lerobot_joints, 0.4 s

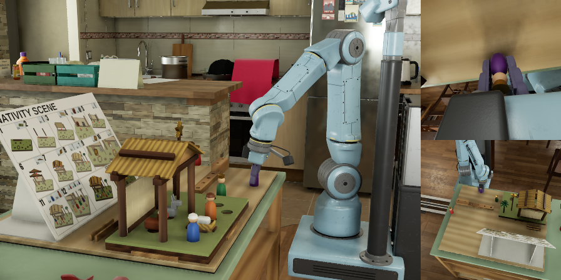R joints -20 -3 27 133 -22 50 40, 290 218 36, 17 0 -98, -1 -100 0, 25. Torso joints 387. Base. Camera -1 1565 446, 29 -93 -21, -95 -30 0
{"j1.pos": -19.5, "j2.pos": -2.7, "j3.pos": 27.4, "j4.pos": 132.7, "j5.pos": -22.1, "j6.pos": 50.3, "j7.pos": 40.2, "grip.pos": 34, "t1.pos": 387.1, "forward.pos": 0.0, "left.pos": 0.0, "turn_left.pos": 0.0}

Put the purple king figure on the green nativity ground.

{"j1.pos": -21.0, "j2.pos": -2.1, "j3.pos": 29.2, "j4.pos": 125.9, "j5.pos": -24.2, "j6.pos": 58.3, "j7.pos": 40.2, "grip.pos": 21, "t1.pos": 387.1, "forward.pos": 0.0, "left.pos": 0.1, "turn_left.pos": 0.0}
